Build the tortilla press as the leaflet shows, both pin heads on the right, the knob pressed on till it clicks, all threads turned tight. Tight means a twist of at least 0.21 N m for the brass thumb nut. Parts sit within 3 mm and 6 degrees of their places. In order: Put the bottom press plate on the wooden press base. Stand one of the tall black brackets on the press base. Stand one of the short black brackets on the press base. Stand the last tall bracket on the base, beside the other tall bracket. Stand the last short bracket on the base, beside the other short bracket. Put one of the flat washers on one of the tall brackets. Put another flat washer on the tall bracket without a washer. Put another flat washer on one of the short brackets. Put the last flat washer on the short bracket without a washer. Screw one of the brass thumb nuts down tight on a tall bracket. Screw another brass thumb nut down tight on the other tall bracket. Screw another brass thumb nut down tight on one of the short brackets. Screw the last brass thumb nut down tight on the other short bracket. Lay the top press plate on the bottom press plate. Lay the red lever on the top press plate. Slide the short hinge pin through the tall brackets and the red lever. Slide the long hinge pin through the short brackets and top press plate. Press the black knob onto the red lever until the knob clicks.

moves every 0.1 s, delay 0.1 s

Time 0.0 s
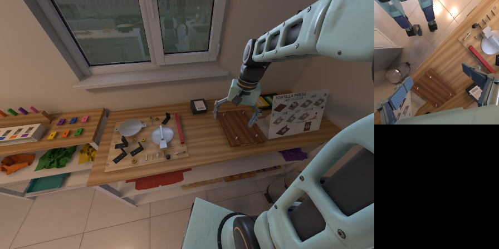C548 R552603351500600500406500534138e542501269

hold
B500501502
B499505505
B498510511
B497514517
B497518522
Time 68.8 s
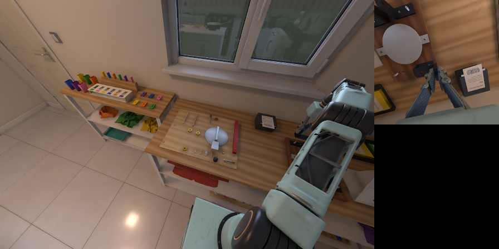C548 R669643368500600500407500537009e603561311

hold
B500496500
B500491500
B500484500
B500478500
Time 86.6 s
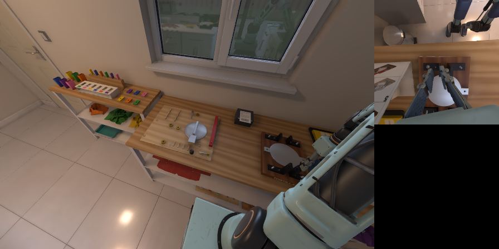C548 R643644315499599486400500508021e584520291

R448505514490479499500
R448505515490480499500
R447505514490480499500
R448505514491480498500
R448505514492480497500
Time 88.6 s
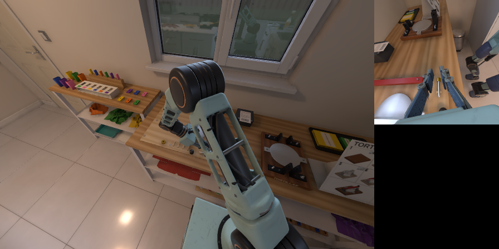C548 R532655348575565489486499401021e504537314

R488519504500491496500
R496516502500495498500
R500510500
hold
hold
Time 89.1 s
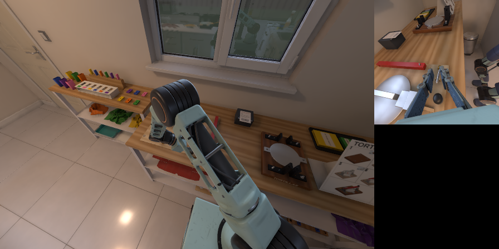C548 R522664351581558504505499400021e494547314

hold
hold
B500501500
B500505500
B500510500
B500516500
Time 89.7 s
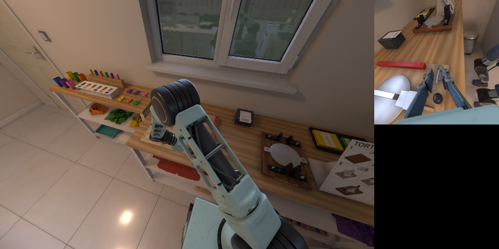C548 R522664351581559504505499400021e494547314

B500521500
B500525500
B500528500
B500531500
B500534500
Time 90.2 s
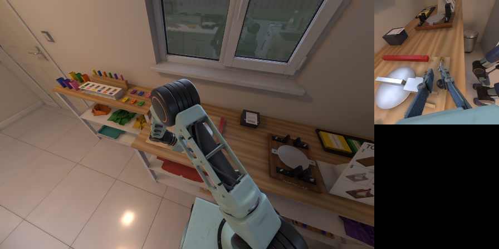C548 R522664351581559504505499400021e494547314

B500535500
B500536501
B500536501
B500535500
B500533500
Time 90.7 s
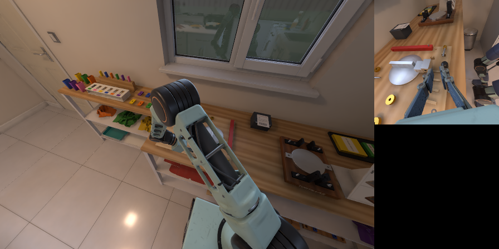C548 R522664351581559504505499400021e492547315

B500530500
B500527500
B500523500
B500519500
R500500500 B500514500
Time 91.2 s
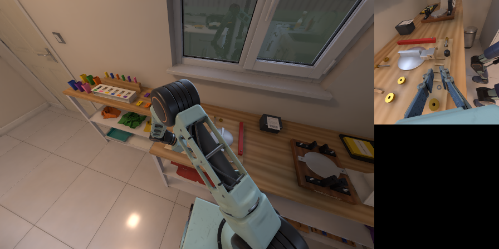C548 R522664351581559504505499400021e493547315

B500509500
B500504500
hold
hold
R499507500
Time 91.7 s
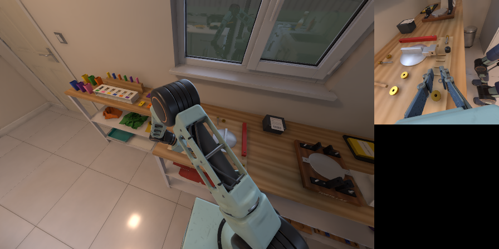C548 R522664351581559504505499400021e494547314

R499513500
R499513499500499500500
R499509499
R499505499
hold
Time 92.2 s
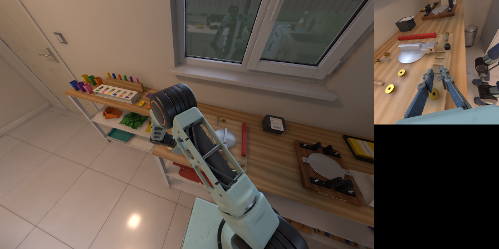C548 R522668351581558504506499400021e492551315

hold
hold
R500505500
R501510500
R501512500
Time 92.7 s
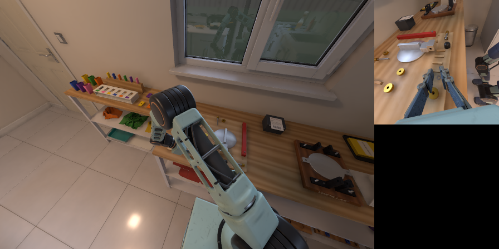C548 R522671351581559504506499400021e492551316

R500511500500500501500
R499509500
R500507500
hold
hold
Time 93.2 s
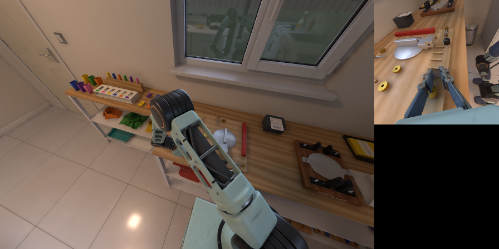C548 R522675351581559504506500400021e491555317

hold
R500502500500500500490
R500502500500500500490
hold
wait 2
R500499500
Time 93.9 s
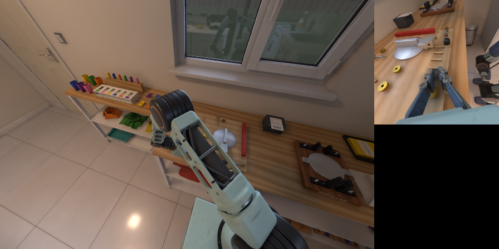C548 R522675351581559504506500400014e491556317

R500496500500500501496
R501492500500500500509
R501490500
hold
R500498500
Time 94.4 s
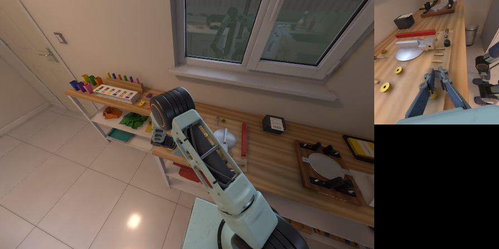C548 R522673351581559504506500400014e492553316

R500500500
hold
hold
R504492499500502500500
R511484497500504500500
R525480493500507500500
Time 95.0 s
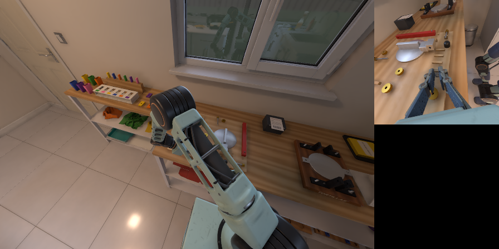C548 R522671351581559504505499400014e492552316

R539480490499510500500
R548483488499512500500
R551487486500513500500
R552490485500512500500
R552492486500512500500
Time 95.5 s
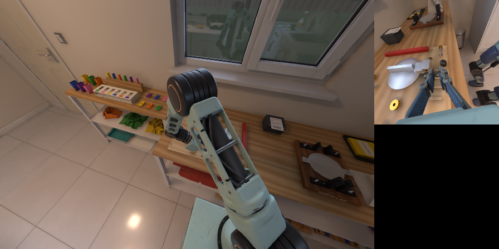C548 R543661345580559488486499401014e505541317

R553493485500513499500
R553494486500512499500
R553495486500512500500
R553495485500512500500
R553495485500512500500
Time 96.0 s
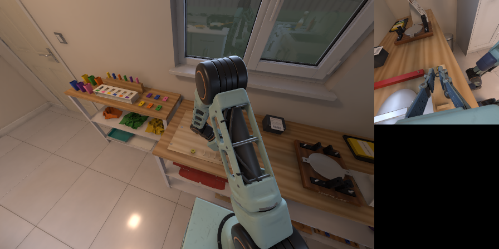C548 R572657337575559470464499407014e521536320

R552495486500512500500
R553495486500512500500
R554496486500512500500
R552496486500511499500
R552495486500511499500
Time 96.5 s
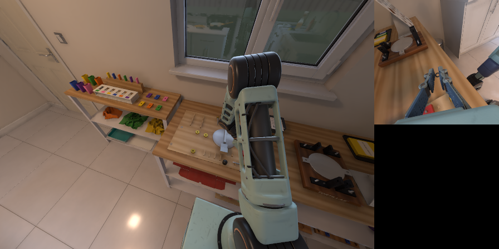C548 R601655328565560453442499418014e539535323

R553495485500511500500
R553495485500512500500
R552495486500512499500
R553496486500511499500
R553497486500511500500
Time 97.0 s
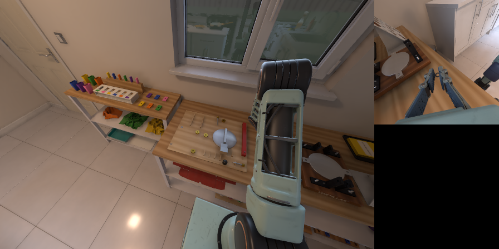C548 R630652320553559439425499434014e558539324

R553498485501512500500
R552499486501511499500
R551500486500511499500
R545502488500510500500
R537506490500508500500
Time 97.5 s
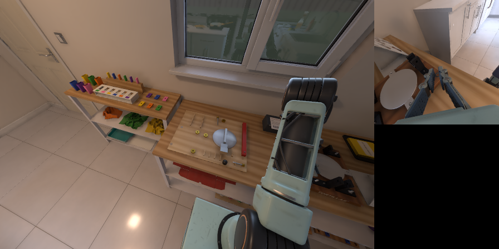C548 R656651313540559430413499450014e580550323

R524509493500505499500
R513512497500502499500
R504512499
R500510500
R500505501
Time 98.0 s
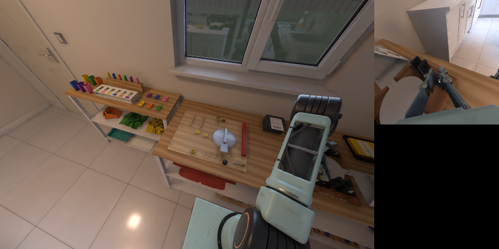C548 R671656308531559425408499461014e591561321

hold
hold
hold
R500507500
R501514501
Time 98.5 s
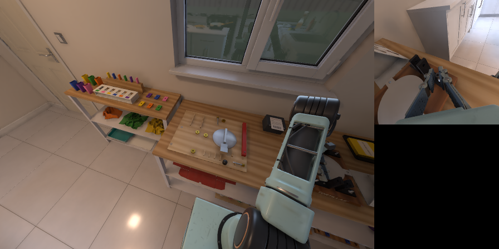C548 R671658308531559426408499460014e591562322

R501515501
R500512501500501499500
R500511500
R500510500500500500500
R500509499
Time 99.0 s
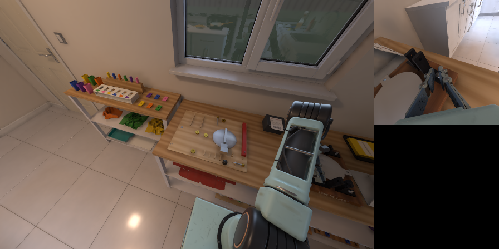C548 R671664309531559425408500461014e592568323

R500507500
R500504500
hold
hold
R500500500500500500510
R500500500500500500507
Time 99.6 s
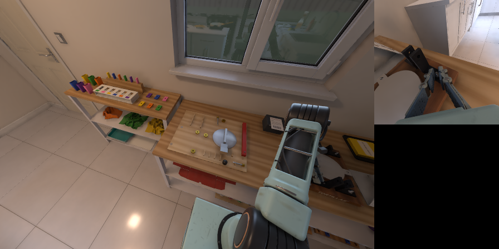C548 R671667309531559425408500461014e593570323

hold
hold
R501496500
R500488500
R494480503500497500500
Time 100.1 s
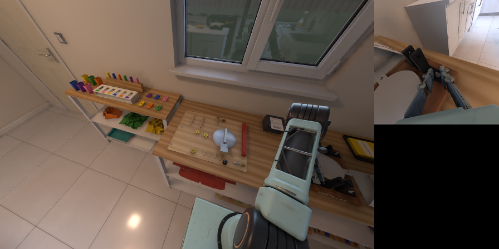C548 R671667309531559425408499461021e593570323

R482476509500493500500
R469478517500490500500
R460484522500487500500
R454491525500485500500
R452495525499485500500
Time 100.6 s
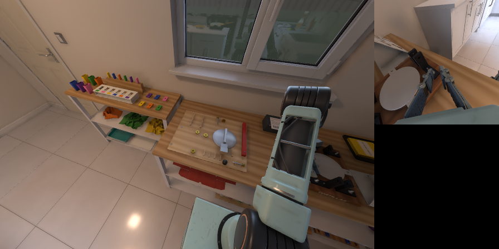C548 R659656315542559431415500448021e579554325

R452497526499485500500
R453499526500486500500
R453500525500486501500
R453501525500485501500
R452501526500485500500
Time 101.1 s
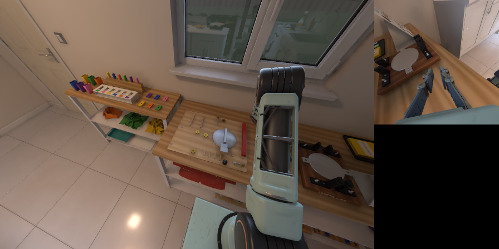C548 R633655330560559446433500425021e556543327

R452502526500486500500
R453503525499486500500
R453504525499485500500
R452503525500485500500
R453503525500486501500
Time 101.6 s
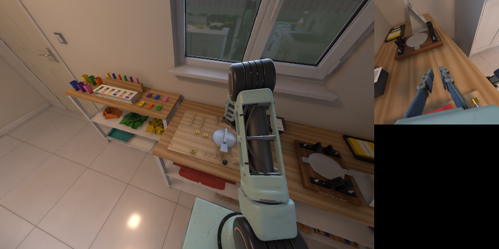C548 R607656344573558465458499409021e537540326

R452503526500485501500
R452503526500485500500
R452503525500485500500
R452503526500485500500
R453503526500485500500
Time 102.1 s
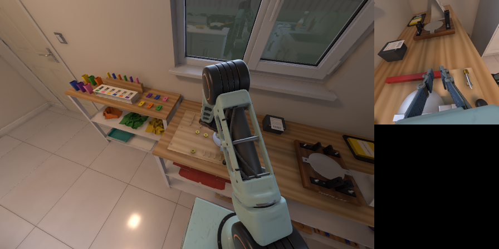C548 R581657358580559487485499401021e522540323

R452503526500485500500
R451503525500485500500
R452503526500485500500
R453504526500485501500
R452503525500484501500
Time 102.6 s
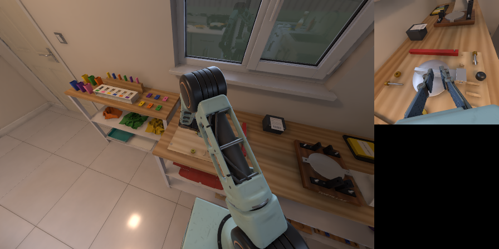C548 R554659373580558510513499401021e509543321

R452503525501484500500
R451504526501485500500
R452504526500485500500
R453504526500484500500
R452505525500484501500
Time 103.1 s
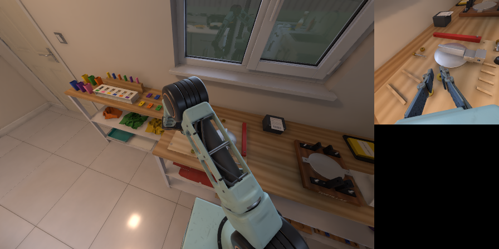C548 R528661388574559533541499409021e499548319

R451505525501484501500
R453506525501485500500
R455508524500486500500
R462509521500487501500
R469509516500489501500
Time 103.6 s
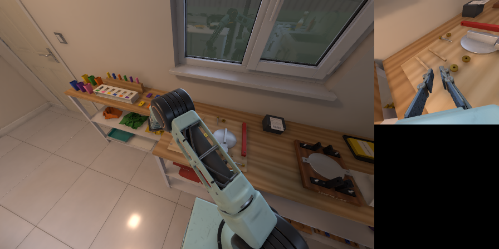C548 R502664401562559552565499424021e491556318

R478509511501492500500
R487509507501494500500
R495506503
R499502501
hold
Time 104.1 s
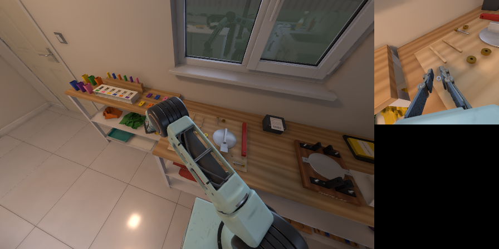C548 R492669407555559560574499433021e488562318

R500500500
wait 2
R500505500
R500510501499499500500
R500513501
R500512500
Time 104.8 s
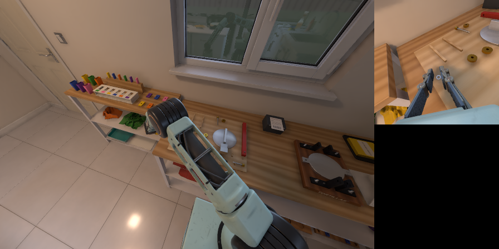C548 R492670407554559560574499433021e488563318

R500509500
R500507500
hold
hold
hold
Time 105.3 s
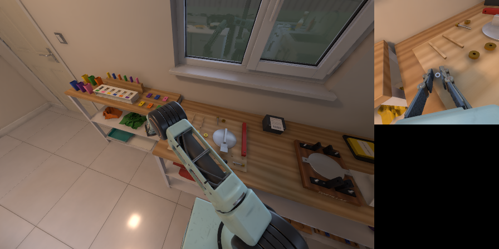C548 R492675407554559560575499434021e487567319

R500502500500500500490
R500502500500500500490
R500502500499500500490
hold
hold
R500499499
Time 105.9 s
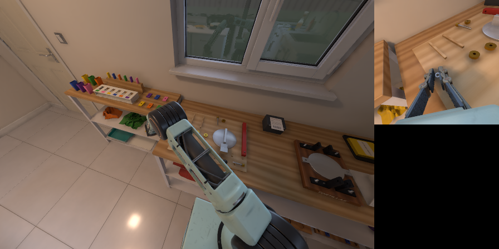C548 R491675408554559560575499434014e487567319

R500496499500500500508
R500492500
R500490500
R501494500
hold
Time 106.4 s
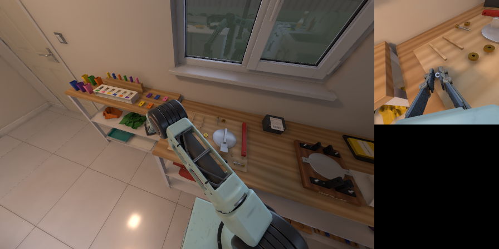C548 R492673407554559560575499434014e487564318

R500500500
hold
hold
hold
R505492499500501500500
R512485498500503500500
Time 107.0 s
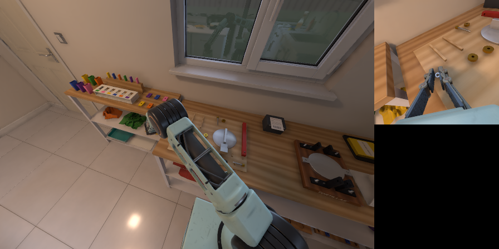C548 R492672407554559560575499434014e487564318

R526482495500505500500
R540483492500507500500
R548485489500508500500
R552487488499508500500
R553491489499508500500
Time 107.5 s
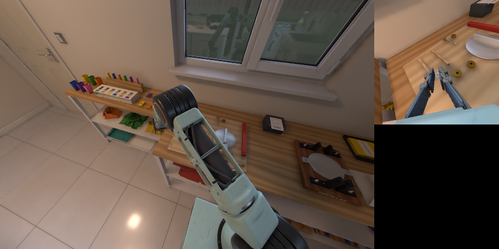C548 R511662403560559554567499426014e493553318

R553493489500508500500
R554494488500508499500
R554494488500509499500
R553495488500509500500
R554495488500508500500
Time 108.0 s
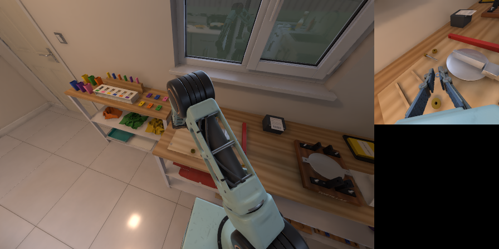C548 R537659397567559545557499418014e503544318

R553496488500508500500
R554497488499508500500
R554496489500508500500
R553496488500508500500
R553497488500508500500
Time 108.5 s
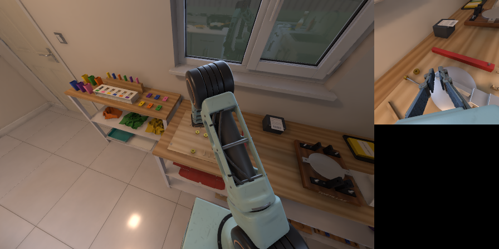C548 R567657390573559535544499410014e513539320

R554497488500508500500
R554496488500508500500
R552496488500508500500
R553496488500508499500
R554496489500508499500
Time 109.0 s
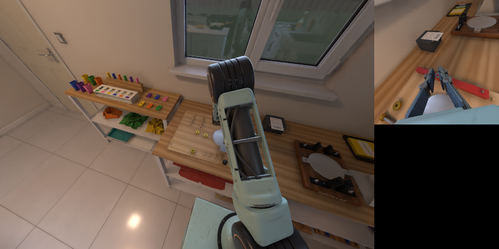C548 R596655383577560523529499404014e525538323

R554496488500508500500
R553496488500508500500
R553497488500507500500
R553497489500507500500
R553497488500508500500
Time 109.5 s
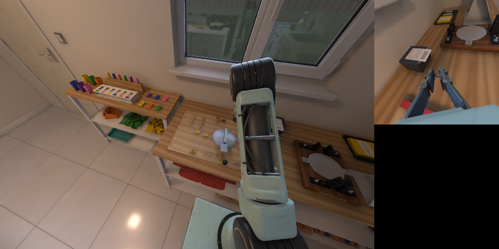C548 R629653375580559510513499401014e539540326

R554496488500508500500
R554496488500507500500
R553497488500507500500
R553498488501508499500
R553499488501508499500
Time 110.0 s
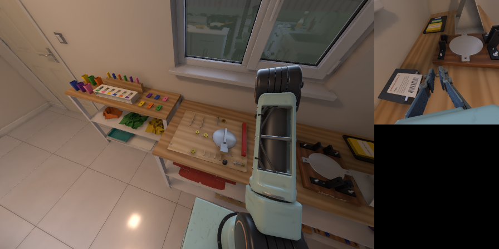C548 R658651368580560498498499400014e558544327

R553500488500507500500
R550501490500507500500
R545503490500506499500
R537506492501505499500
R525509495501503499500
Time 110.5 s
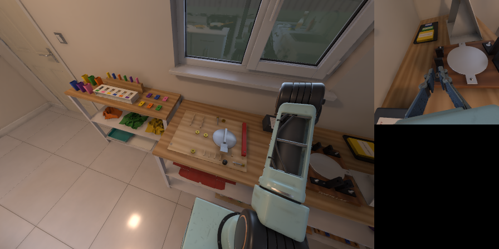C548 R685652362579559486484499401014e577554326

R513511497500502500500
R504511499
R501509500
hold
hold
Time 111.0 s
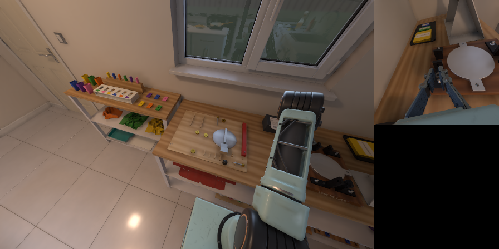C548 R690657361579559484481499402014e583561326

hold
hold
hold
R499508501
R498514503
R499516502
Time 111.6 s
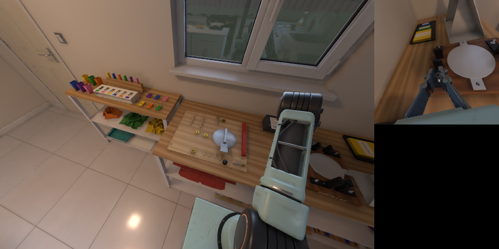C548 R690658361579559484481499402014e583562326

R499512501
R500510500
R500510500
R500509500
R500507500
